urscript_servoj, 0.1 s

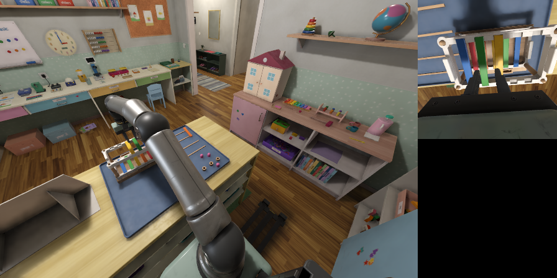R joints 3 52 10 52 -8 74 8, 729 16 201, 4 0 -100, 5 100 0, 30. Torso joints 564. Base. Camera -6 94 733, 55 -50 -67, -67 -74 0
servoj([0.0504, 0.9051, 0.1688, 0.9073, -0.1417, 1.2949, 0.1371])
rq_move(185)
set_torso([0.564])
set_base([0.000, 0.000, 0.0000])

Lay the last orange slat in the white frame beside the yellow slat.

servoj([0.1241, 0.8673, 0.1632, 0.9565, -0.1381, 1.2226, 0.0782])
